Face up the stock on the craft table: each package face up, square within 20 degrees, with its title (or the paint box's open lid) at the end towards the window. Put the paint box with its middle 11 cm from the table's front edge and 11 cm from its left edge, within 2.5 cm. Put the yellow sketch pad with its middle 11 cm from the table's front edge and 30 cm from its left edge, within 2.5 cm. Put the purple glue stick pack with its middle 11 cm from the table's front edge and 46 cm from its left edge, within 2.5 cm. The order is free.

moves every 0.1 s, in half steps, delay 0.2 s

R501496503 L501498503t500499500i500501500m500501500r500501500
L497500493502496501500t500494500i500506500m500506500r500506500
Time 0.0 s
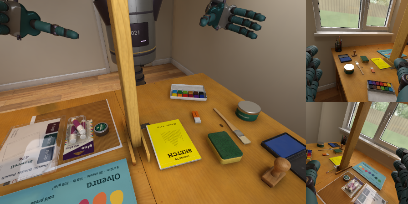C534 R399521400579507439445465425202t500381732i537616735m500616735r463616735e328406474 L581532450491508401401491508202t500620732i537383734m500383734r463383734e615416543

L495504478506492502500t500488500i500512500m500512500r500512500
L489510455509486504500t500489500i500512500m500512500r500512500
L484516437516478505500t500491500i500511500m500511500r500511500
R499498502 L479520426520472506500t500493500i500511500m500511500r500511500
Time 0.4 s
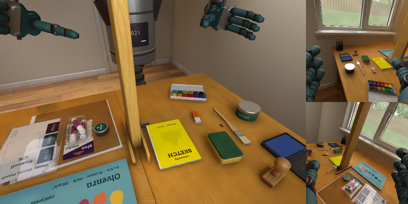C534 R399521400579507439445465425202t500381732i537616735m500616735r463616735e328405475 L581533447494510401401490505189t500611732i537393735m500393735r463393735e614416542

L474522426522470507500t500494500i500511500m500511500r500511500
L472522429522470507500t500494500i500510500m500510500r500510500
L470524433523470508500t500493500i500504500m500504500r500504500e453490412
R501496503 L469522437524470506500t500492500i500504500m500504500r500504500
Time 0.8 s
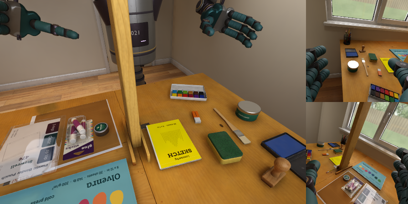C534 R399521400579507439445465425202t500381732i537616735m500616735r463616735e328405475 L578538432512522403402485485167t500602733i537407735m500407735r463407735e610416530

L466522442524470506500t500496500i500500499m500500499r500500499
L463524450523468508500t500495500i500505500m500505500r500505500
L460524455523468508500t500500499i500501500m500501500r500501500
L460524459523470505500t500499499i500501500m500501500r500502500
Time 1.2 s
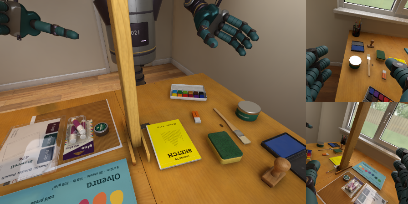C534 R399521400579507439444465425202t500381732i537616735m500616735r463616735e328405474 L572545419530538413409485462156t500595733i537411734m500411734r463411734e600414513

L458524465522470507500t500489501i500505501m500505501r500505501
L457524474523470508500t500497500i500499500m500499500r500499500
L454524479523470508500
L451522487523472508500
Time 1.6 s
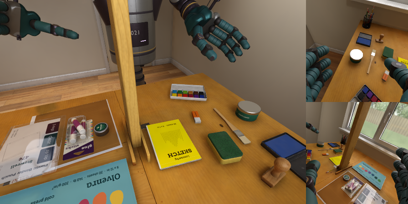C534 R399521400579507439444465425202t500381732i537616735m500616735r463616735e328405475 L565551411546552428420488441146t500589733i537415735m500415735r463415735e588415497

L448524495523470508500
L447524501523470508500
L444526509522470510500
L441526517521472509500
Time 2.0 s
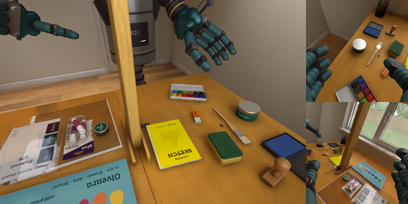C534 R399521400579507439444465425202t500381732i537616735m500616735r463616735e328405475 L555557409556565448435495424150t500590732i537412735m500412735r463412735e576416485

L440526526521472509500
L440534533521472509500
L446546539522472507500
L464560534517478506500e472566465
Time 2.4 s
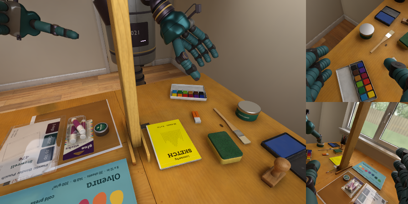C534 R399521400579507439444465425202t500381732i537616735m500616735r463616735e328405475 L543564414561574472453505412150t500590732i537412735m500412735r463412735e565421475

L487568520511486505500e488570475
L508562510505492503500
L514546504
L509524501
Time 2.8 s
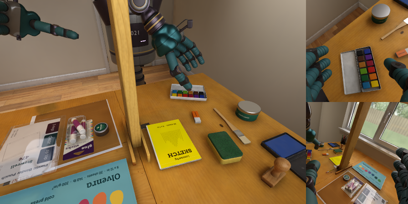C534 R399521400579507439445465425202t500381732i537616735m500616735r463616735e328405475 L537577420562578490467514407150t500590732i537412735m500412735r463412735e559433468

hold
hold
hold
hold
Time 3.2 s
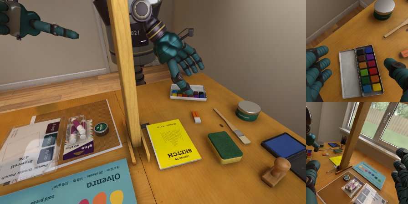C534 R399521400579507439445465425202t500381732i537616735m500616735r463616735e328405475 L538582420561578490467514407150t500590732i537412735m500412735r463412735e559438467

hold
L503496502
L504494505
hold
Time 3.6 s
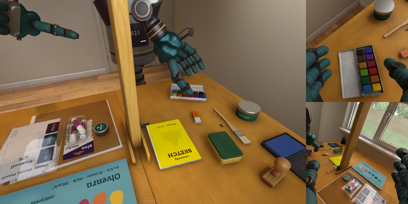C534 R399521400579507439445465425202t500381732i537616735m500616735r463616735e328405475 L538582420561579490467514407150t500590732i537412735m500412735r463412735e559438467

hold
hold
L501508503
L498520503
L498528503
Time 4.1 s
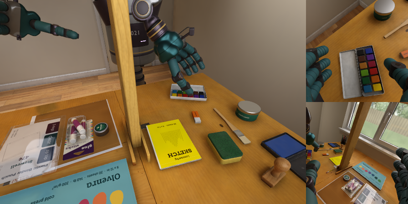C534 R399521400579507439445465425202t500381732i537616735m500616735r463616735e328405475 L538581420561579490467514407150t500590732i537412735m500412735r463412735e559437467

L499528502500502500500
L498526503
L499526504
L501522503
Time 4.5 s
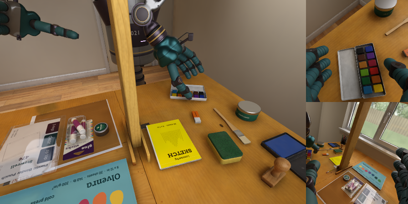C534 R399521400579507439445465425202t500381732i537616735m500616735r463616735e328405475 L538587420561579490467514407150t500590732i537412735m500412735r463412735e558441466

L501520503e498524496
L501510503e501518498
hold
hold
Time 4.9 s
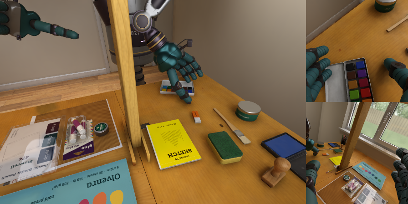C534 R399521400579507439445465425202t500381732i537616735m500616735r463616735e328405475 L538592420561578490466514407150t500590732i537412735m500412735r463411734e557445465

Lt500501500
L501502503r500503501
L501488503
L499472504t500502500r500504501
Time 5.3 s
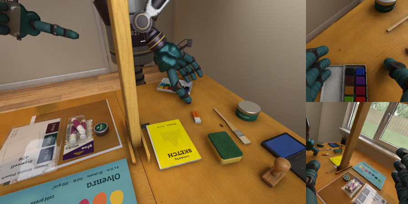C534 R399521400579507439445465425202t500381732i537616735m500616735r463616735e328405475 L538592420561578490467514407150t500590732i537412735m500412735r463410734e557446465

L491454513500504500500t500501500r500502500
L480450527500508500500r500500499
L464468544500514500500r500499500e493480500
L454494556501516498500e484500492
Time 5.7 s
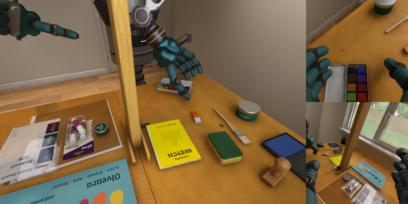C534 R399521400579507439445465424202t500381732i537616735m500616735r463616735e328405475 L536586422560579488464513408151t500591732i537412735m500412735r463413735e558441466

L454510556501516498500e475514486
L461516549501514498500e474518485
L474522536503508499500e480524487
L485526523503504499500e486530488
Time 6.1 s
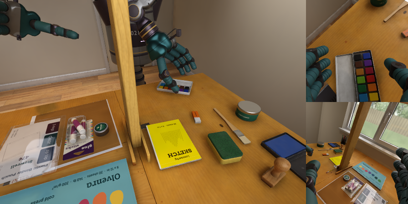C534 R399521400579507439445465425202t500381732i537616735m500616735r463616735e328405475 L527585432559579481454513412151t500591732i537412735m500412735r463412735e556438466

L495528508e489530491
L498526503
L501514503
hold
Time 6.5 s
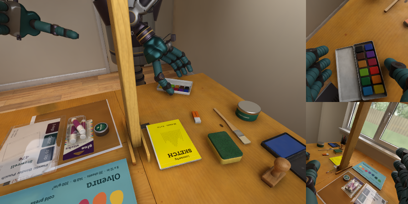C534 R399521400579507439445465425202t500381732i537616735m500616735r463616735e328405475 L524591435559578480451514414151t500591732i537412735m500412735r463412735e553443463

hold
hold
L501504503
L501508503
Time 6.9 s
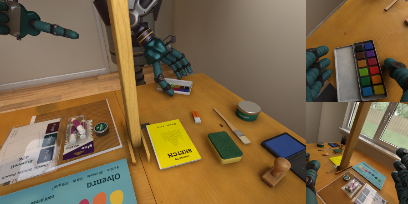C534 R399521400579507439445465425202t500381732i537616735m500616735r463616735e328405475 L524592435558579479451513414151t500591732i537412735m500412735r463412735e553445463

L502508504
L502508504
hold
hold
L502504504503500499500t500495500i500506500m500506500r500505500
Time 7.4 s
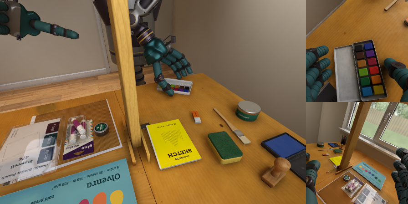C534 R399521400579507439445465425202t500381732i537616735m500616735r463616735e328405475 L524592435558579478451512413150t500590732i537412735m500412735r463412735e553445463

L502500504500500500500t500490500i500511500m500511500r500511500
Lt500489500i500512500m500512500r500512500
Lt500491500i500512500m500512500r500513500
Lt500494500i500505500m500505500r500513501
Lt500495500i500505500m500505500r500513501
L503500502499510502500t500494500i500504500m500504500r500506500
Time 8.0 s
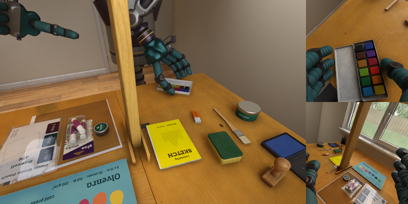C534 R399521400579507439445465425202t500381732i537616735m500616735r463616735e328405475 L524592436558579479451513414128t500581732i537425734m500425734r463418734e553445463

L508500503497520501500t500504500r500505500
L514500504497530501500r500505500
L517500506497536501500t500499500r500501501
L519500508497538501500t500494500i500502500m500502500r500502501
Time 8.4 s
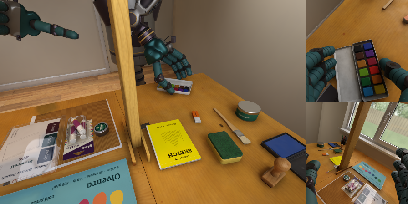C534 R399521400579507439445465424202t500381732i537616735m500616735r463616735e328405475 L525592436557579476446514417120t500578732i537430734m500430734r463424734e554443464

L519500508497540501500e536484518
L517500506498540503500t500493500i500503500m500503500r500505500
L520500506498538503500i500503500m500503500r500507500
L518500505498538503500t500494500i500503500m500503500r500508500
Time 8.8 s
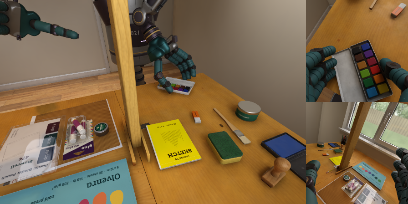C534 R399521400579507439445465424202t500381732i537616735m500616735r463616735e328405475 L527592436549578462426514434118t500578732i537432734m500432734r463424734e558439466

L517500506499538502500t500494500i500503500m500503500r500507500
L519500508499540502500t500493500r500509500
L519500508498540503500i500502500m500502500
L521500509498538503500t500493500i500502500m500502500r500510500
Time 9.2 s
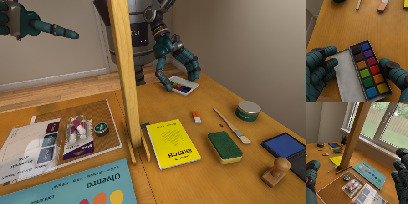C534 R399521400579507439445465424202t500381732i537616735m500616735r463616735e328405475 L530592436536579450411514457114t500577732i537435734m500435734r463424734e565434471

L519500508499538502500r500508501
L519500508499538502500
L519500508501540503500
L519500508501540503500t500495500
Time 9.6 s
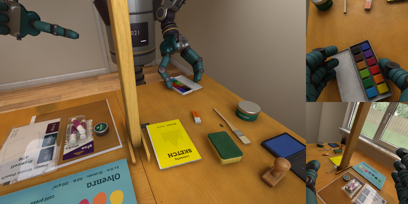C534 R399521400579507439445465424202t500381732i537616735m500616735r463616735e328405475 L533592437521579442402513483111t500576732i537437735m500437735r463424734e573429478

L519500508501540503500i500499500m500499500r500508500
L521498509501538503500t500496500
L521498509501538503500r500507500
L521500509501540503500
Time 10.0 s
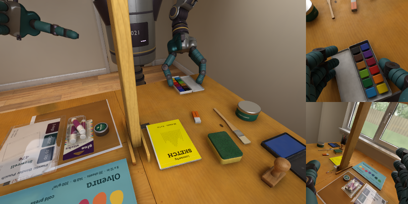C534 R399521400579507439445465424202t500381732i537616735m500616735r463616735e328405475 L535592437504579438401513510110t500575732i537437735m500437735r463424734e582424486

L521500509501540503500
L521500509501540503500r500509500
L519498508499538502500r500508500
L519498508501538503500
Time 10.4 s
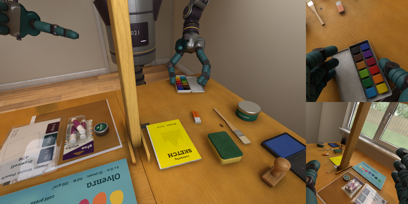C534 R399521400579507439445465424202t500381732i537616735m500616735r463616735e328406475 L538592438487579440408513537111t500575732i537436735m500436735r463423734e591420497

L521500509501540503500
L521500509501538503500
L518500509501534503500e570540591
L511502509501528503500e566554589
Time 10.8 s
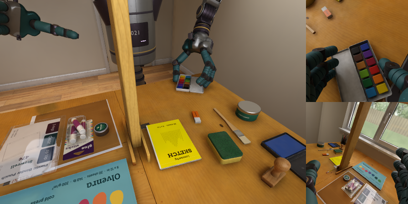C534 R399521400579507439445465424202t500381732i537616735m500616735r463616735e328406474 L541592439471579446422513561111t500575732i537436735m500436735r463424734e600420509

L506502509501520503500e570570598
L510502507501514503500e568580604
L506506506501512503500
L501510506501514503500
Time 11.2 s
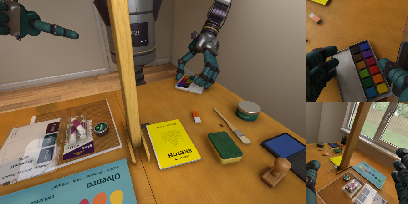C534 R399521400579507439445465424202t500381732i537616735m500616735r463616735e328406475 L542592441461579454436512576111t500575732i537436735m500436735r463424734e611426525

L506506506499512504500e571664658
L519504508498518503500e555678658
L524504506498526503500i500499500r500507501e532668626
L522504507498534506500m500499500
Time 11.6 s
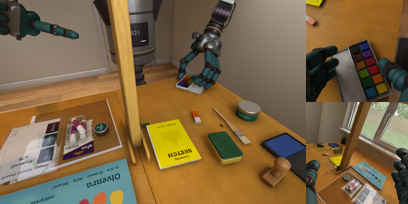C534 R399521400579507439445465424202t500381732i537616735m500616735r463616735e328406474 L543592441457580458444512582111t500575732i537436735m500436735r463423733e622442544

L517504506498538506500
L516502505499538504500
L514502504501538503500
L514502504501534503500r500508501
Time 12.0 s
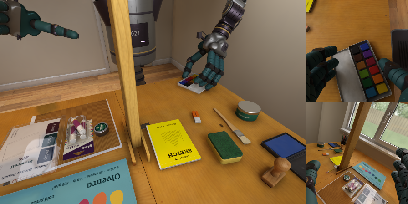C534 R399521400579507439445465424202t500381732i537616735m500616735r463616735e328405475 L548592442448579469463513592111t500575732i537436734m500436734r463423734e626467561

L511502505502528501500e491536473
L507502504502518501500
R501496503
hold
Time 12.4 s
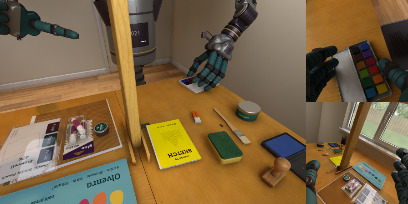C534 R399521400579507439445465424202t500381732i537616735m500616735r463616735e328405475 L550592443441578481486513598111t500575732i537436734m500436734r463423734e624475558

hold
L499502504t500497500r500505500
Lt500499500r500502500
Lt500501500r500499500
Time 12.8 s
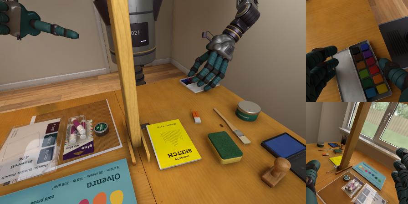C534 R399521400579507439445465425202t500381732i537616735m500616735r463616735e328406475 L550592443440578483489513599111t500575732i537436734m500436734r463423734e624477557

Lt500502500i500498500m500498500r500499500
Lt500503500i500497500m500497500r500498500
Lt500504500i500496500m500496500r500498500
Lt500508500i500491500m500491500r500494501
Lt500514500i500483500m500483500r500488501
Lt500519500i500481500m500481500r500484501
Lt500520499r500485500
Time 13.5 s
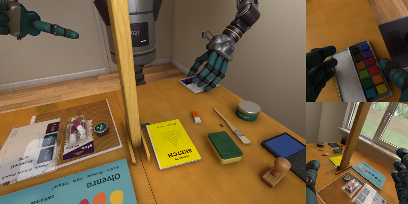C534 R399521400579507439445465425202t500381732i537616735m500616735r463616735e328405475 L550592443440578484489512599119t500578732i537431735m500431735r463419734e624477557

Lt500517499r500496500
L502500504498500499500t500512498r500504500
Lt500502500r500507500
Lt500492501r500508500
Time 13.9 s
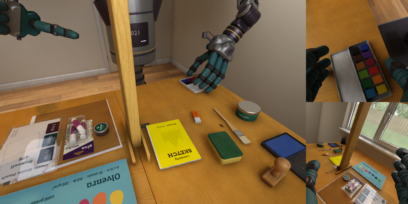C534 R399521400579507439445465425202t500381732i537616735m500616735r463616735e328405475 L550592443440578485489511599156t500597732i537413735m500413735r463403735e624477556

Lt500490501r500506500
Lr500505501
Lt500498501
L500496500t500494501i500502500m500502500r500504501
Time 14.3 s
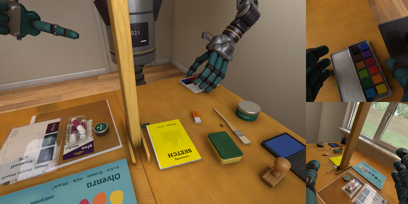C534 R399521400579507439445465425202t500381732i537616735m500616735r463616735e328405475 L550592443440579484489512599156t500596731i537412735m500412735r463409734e624477557

Lt500489502i500505501m500505501r500506501
Lt500486502i500506501m500506501r500506501
L500490500t500488501i500504500m500504500
L501476498t500490501i500501500m500501500r500504500
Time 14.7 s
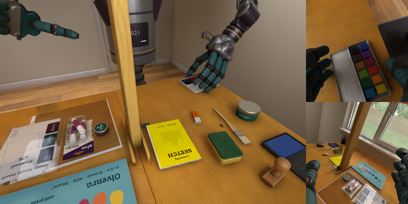C534 R399521400579507439445465425202t500381732i537616735m500616735r463616735e328405475 L550592443440579484489512599152t500595732i537415735m500415735r463411735e624476557

L501460496t500494501i500498500m500498500r500501500
L495446490t500501499i500494499m500494499r500497499
L487442480500498500500t500500499i500502499m500502499r500502499e501468484
L473442456498488499500t500494499i500509500m500509500r500508500e499468476
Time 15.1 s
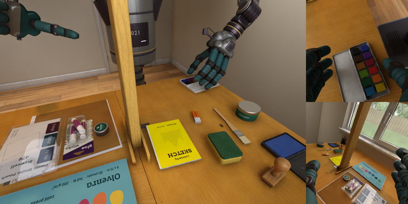C534 R399521400579507439445465425202t500381732i537616735m500616735r463616735e328406475 L550587443440579484489512599143t500588733i537417735m500417735r463415735e625473557

L461450439496480499500t500487500i500512500m500512500r500512500e496470466
L451468425494470498500t500488500i500512500m500512500r500512500e494466458
R499496502 L450484420492464497500i500512500m500512500r500512500e490458446
L450498422491464496500t500495500i500512500m500512500r500512500e484448432
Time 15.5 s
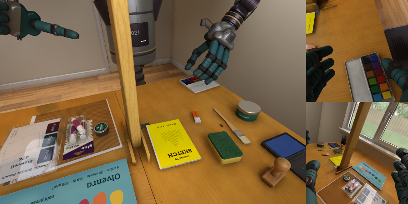C534 R399521400579507439445465425202t500381732i537616735m500616735r463616735e328406475 L545577432443579477479513597128t500581732i537425735m500425735r463423735e625466553

L455492426488466497500t500495500i500512500m500512500r500512500e476428423
L462492442489470498500t500492500i500512500m500512500r500512500e473424425
L471492457492476497500t500491500i500512500m500512500r500512500e467426426
L478492464494482498500t500489500i500512500m500512500r500512500e467440433
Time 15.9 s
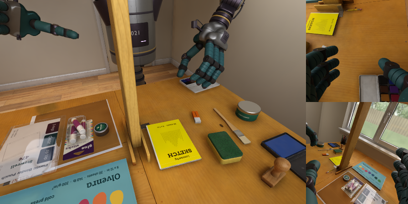C534 R399521400579507439445465425202t500381732i537616735m500616735r463616735e328405475 L535577415453579460456518588106t500574732i537439735m500439735r463438735e621454538

L477494466495484497500t500488500i500512500m500512500r500512500e475472448
L475498465495482497500t500488500i500512500m500512500r500512500e491532473
L471498460495480497500t500488500i500512500m500512500r500512500e508580495
Re501502496 L471496453494476498500t500488500i500510500m500510500r500512500e508608498
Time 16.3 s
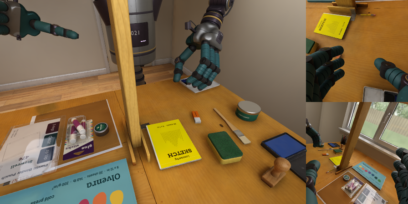C534 R399521400579507439444465425202t500381732i537616735m500616735r463616735e328405475 L530576407460578452445521581079t500561732i537454735m500454735r463452735e615442526

L469496444492474497500t500488500i500505500m500505500r500505500
L460500433491468496500t500487500i500503500m500503500r500505500
L453496419489462495500t500487500i500502500m500502500
L448498411489460495500t500498499i500503500m500503500r500503500
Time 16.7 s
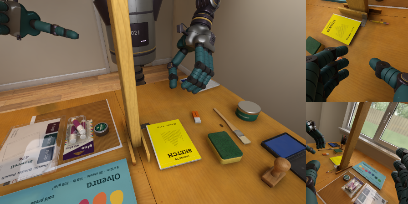C534 R399521400579507439445465425202t500381732i537616735m500616735r463616735e328405475 L523576396470578445433524570055t500548732i537465735m500465735r463464735e615459523

L451508413489462495500t500498500i500501500m500501500r500501500
L462526423491470496500t500498500
L476540439491480496500t500493498i500502499m500502499r500502499
L488540459492490497500t500497500i500499500m500499500r500499500
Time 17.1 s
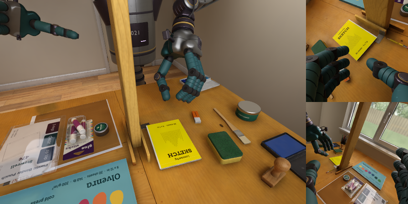C534 R399521400579507439445465425202t500381732i537616735m500616735r463616735e328405474 L514577378488576436418528549046t500541732i537467735m500467735r463467735e606483510

R502496504 L497530479r500499500
L502512494t500500501
hold
L502498504
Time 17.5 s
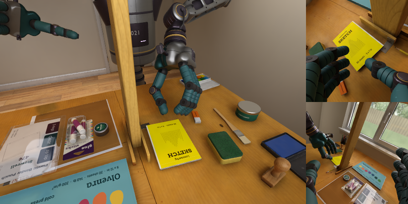C534 R399521400579507439445465425202t500381732i537616735m500616735r463616735e328405475 L511585369493574433415531543042t500537732i537467734m500467734r463467734e597494502

R501496503
hold
L501498503
L498506503
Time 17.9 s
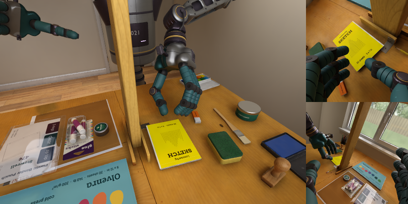C534 R399521400579507439445465425202t500381732i537616735m500616735r463616735e328405475 L511585369493574433415531543042t500537732i537466734m500466734r463466734e597495502

L495520504500502500500
L495528504
L498530503
L499528504
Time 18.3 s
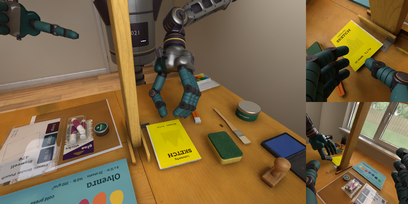C534 R399521400579507439445465425202t500381732i537616735m500616735r463616735e328405475 L510588369493574433416531544042t500537732i537466735m500466734r463466734e596496502

L499526504
L502520504
hold
L506518502501500498500t500504501r500501500
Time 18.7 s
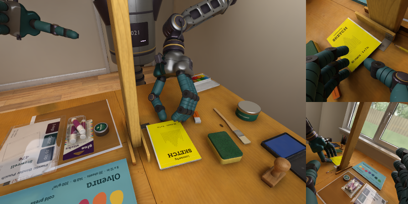C534 R399521400579507439445465425202t500381732i537616735m500616735r463616735e328405474 L509592370492573432416531544039t500533731i537466735m500466735r463466734e595500503

Lt500505502
L506518502t500506502r500502501
L503514495t500507502
L498510484r500502501
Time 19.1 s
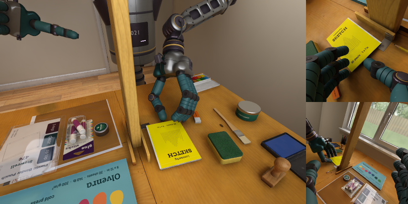C534 R399521400579507439445465425202t500381732i537616735m500616735r463616735e328406474 L509592370492573432416531544038t500533731i537466735m500466735r463465734e595500503

L498508470t500507503r500502501
L504508457500502500500t500508503
L512508453
L518508447497502501500t500508503
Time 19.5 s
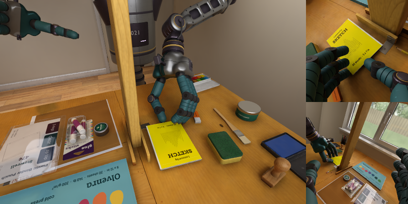C534 R399521400579507439445465425202t500381732i537616735m500616735r463616735e328406474 L509592366492574433416531544040t500534731i537466735m500466735r463467735e594499501

L521510447497502498500
L523510446497502498500r500499500
L521510454r500499500
L518510462498500496500
